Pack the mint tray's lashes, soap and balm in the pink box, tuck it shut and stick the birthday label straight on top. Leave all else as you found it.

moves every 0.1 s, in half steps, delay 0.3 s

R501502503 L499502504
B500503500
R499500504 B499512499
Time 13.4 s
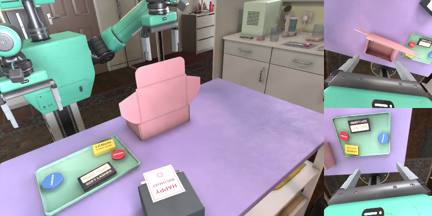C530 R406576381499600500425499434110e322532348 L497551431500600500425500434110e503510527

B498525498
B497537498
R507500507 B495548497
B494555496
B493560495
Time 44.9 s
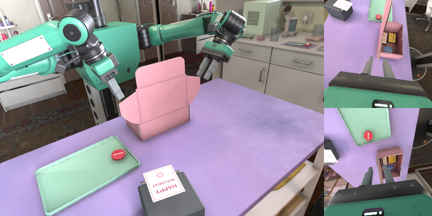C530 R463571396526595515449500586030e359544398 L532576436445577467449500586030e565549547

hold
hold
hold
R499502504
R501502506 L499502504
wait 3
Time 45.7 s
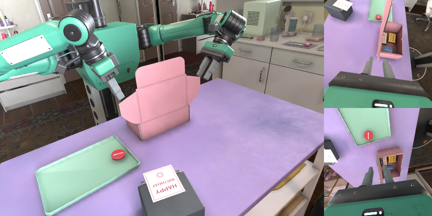C530 R464571397526595515449500586030e359542398 L532576436445577467449500586030e565549547

R503516502 L491512496
R509530504 L479526491
R511542505 L475534488
R510544507 L473536487
R509540508 L475534488
R509534508500500500471 L478528490500500500470e496506485
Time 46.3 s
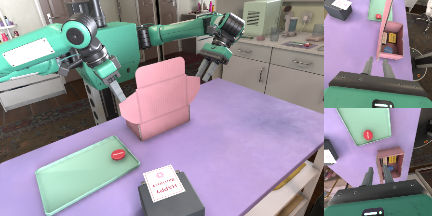C530 R465574397526595515449500586030e359544398 L530579436445577467449500586030e565550546

R506522506 L486518496e496500488
R502510504 Le497498493
L499504502
R499504502 L499502502
hold
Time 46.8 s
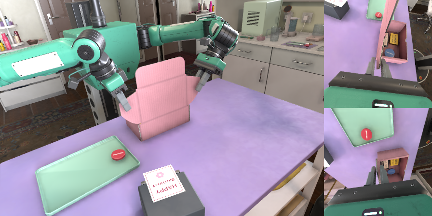C530 R467584398525595515449500586003e361547397 L525586432445577467449500586007e564553543

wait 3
R498504506498510499506 L497502505500490500506
R497504508498520499500 L494502508500480500500
R495504511498528499500 L493502510500470500500
R496504514500534500500 L491502511500466500500
R496504514500538500500 L489502512500464500500e503468531
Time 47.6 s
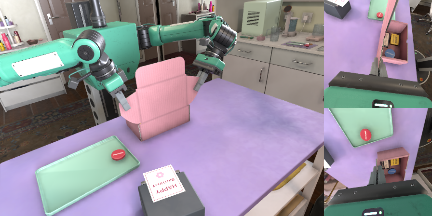C530 R467584399526595514453500588002e360547397 L524587432447577464445501583003e564552544

R497504515500538500500 L488502511500462500500
R497504515500538500500 L489502509500462500500
R498504513500538500500 L487502508500464500500
R500504514500538500500 L487502508500464500500
R500504514500538500500e508480503 L487502506500462500500
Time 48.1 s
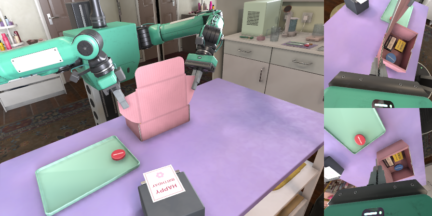C530 R466584402530595505480501598002e357546398 L522587435460576449423501564003e566547554

R500504514500538500500 L487502506500462500500
R501504513500538500500 L487502506500464500500e483450493
R503506514500538500500 L485502504500464500500
R503506514500538500500 L486502503500464500500
R503506514500538500500 L486504503498464499500
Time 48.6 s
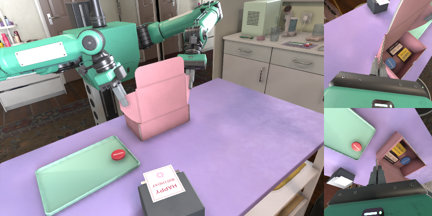C530 R466584405531595493519502598003e356543398 L519587437482575437404502529003e564537557

R506506513500538500500 L484504502498462499500
R506506513501538498500 L486504500500462500500
R506506513499536497500e525478502 L486504500497464501500
R506506513498536496500 L486504500497464501500
R506506513498538496500 L484504499496464499500
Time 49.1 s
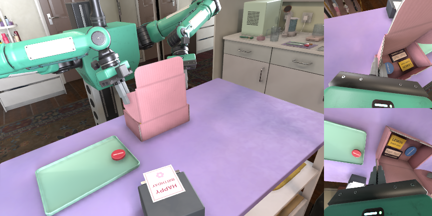C530 R467584409528594481552502585003e360539399 L516587438506574433400502494003e560527553

R506508513494536494500 L484506499494466498500e476486453
R503510514491534492500 L484508502488468497500e475488454
R501514517486530488500 L485512504483472493500
R498516518481524485500 L487514506478478490500
R495520518476514482500 L490518508475488488500
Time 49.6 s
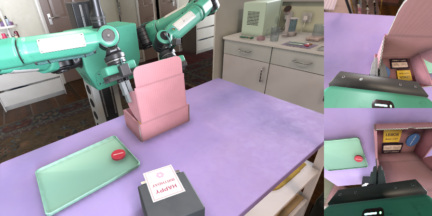C530 R469585412524592468578502563003e366535399 L512588437529569434408501461003e555524542

R492522519471504483500 L492520512472496484500
R489524517470496484500 L496522514471502483500e502528479
R491524513468494486500 L497522512472506481500e502528482
R492522512473494489500 L496518509476506482500e503526485
R494516508478496493500 L497516508482504488500e503526488
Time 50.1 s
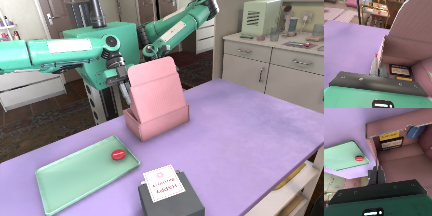C530 R468588416533577446586500551003e369534399 L509591439545546424414500449003e553528532

R497510505 L497510505492504494500e504512498
R499506502497500501500
hold
L501504503500502500500
hold
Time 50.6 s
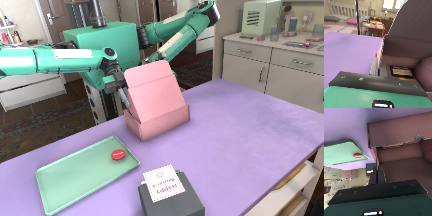C530 R466592418542563434584502555002e372537398 L509594441547528416412503452003e553534527

hold
R500502500500500500520
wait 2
L501502503
R498498506
R488484521e500478507
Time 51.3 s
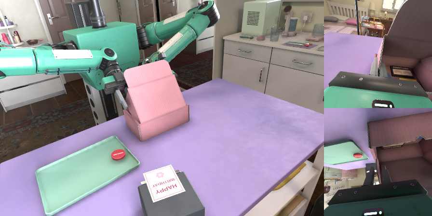C530 R466592418542563434583502555022e371537398 L508594441547527416412503452003e553534527

R480466537501498503500
R478448550498488511500
R482438555497474522500
R490434551496462531500
R500436543496456535497e473446525
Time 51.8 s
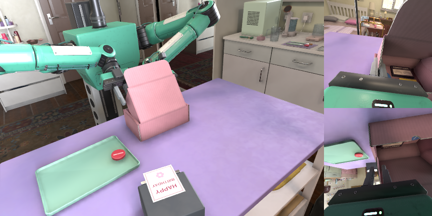C530 R464588422542563435583503556022e371533399 L509594441546527416412503453003e553534527

R506440538495452540500e481448525
R512442532495450540496
R520444523496450538500
R530448516494452537493
R540450508493452539500
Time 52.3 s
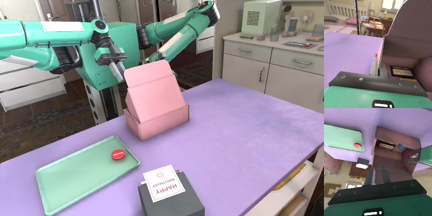C530 R461571434543573446555526579019e366520405 L509594441546527416412503452003e553534528

R548454501493452539494
R550466493496450538500
R554478488496450538500
R559500480494452537500e569494508
R559520477494456534500
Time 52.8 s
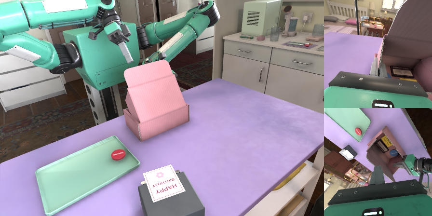C530 R471557438535585460502542591000e373513409 L509594441546527416412503453003e553534527

R538538487494470523500
R516544498496486509500
R502530501498496503500
hold
R498502503
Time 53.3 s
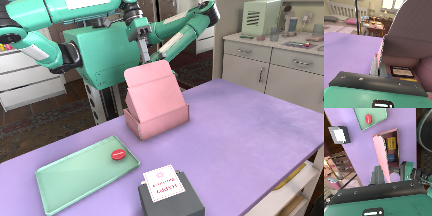C530 R485558433520593468454537580000e389514410 L509594441546527416412503453003e553534527

hold
R497504505
R489518517
R483532529
R484536528
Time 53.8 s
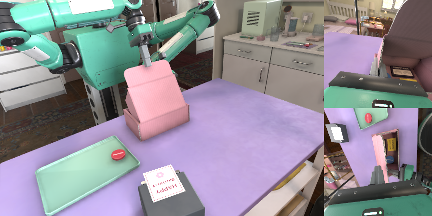C530 R485562433519593468452537579000e391515409 L509594441546527416412503453003e553534528

R488538521
R492540512
R496544507
R498546503498500499500
R499546502495500497500
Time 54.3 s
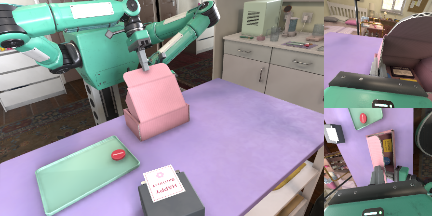C530 R482568439520592468452538579000e391516408 L509594441546527416412503453003e553535527

R499546502493500496500
R498546503491500496500e508506498
R499542497491500496500e507504500
R505534489493500496500
R512530479493500496500
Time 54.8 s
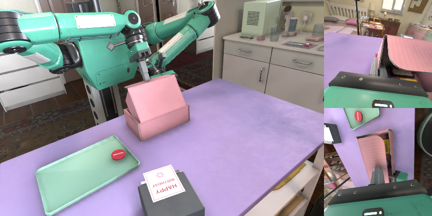C530 R481577440522591466453541578000e392520407 L509594441547527416412503452003e553535527

R512522479495500497500
R502504497503500502500
R490484515510500507500
R490466515514500507500
R498456503516500508512
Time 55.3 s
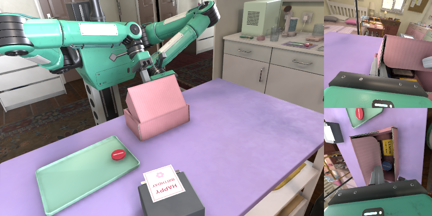C530 R483586437526587458454549574000e394522406 L509595441546528416412503452003e553535528

R507462486 L496502502
R515472474503500502524
R514484476
R508494484500500500513
R503502495498500499500
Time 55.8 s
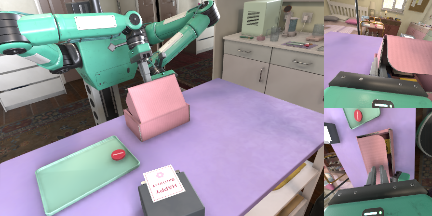C530 R483577438520593468451538579012e392521406 L509594441547528416412503452003e553534527

R499506502
hold
hold
R499504502
hold
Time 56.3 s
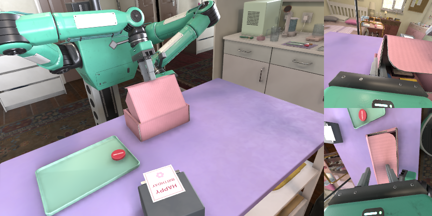C530 R485575434520593468451537579046e392521406 L509594441547527416412503452003e553535527

hold
L499502502500500500519
hold
hold
hold
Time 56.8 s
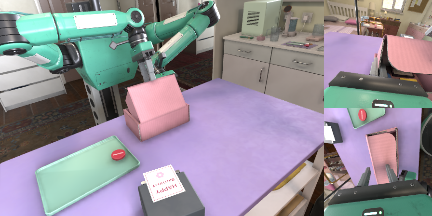C530 R485576434520593468451538579046e392521406 L509594441546527416412503452003e553535527

L497500505
L486492529
L473484554500502500500e502478516
L476476568506510499500e510464543
L493474568514518497500e525456584
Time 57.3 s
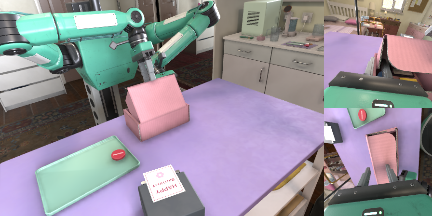C530 R485576434520593468451538579046e392521406 L508594442546528416412503452022e553535527

L524478550526534498500e539446651
L552484527534546496504e544458698
L562488508538554497500e529482690
L556490492538554497507e498462633
L536490483526542498500e476442561
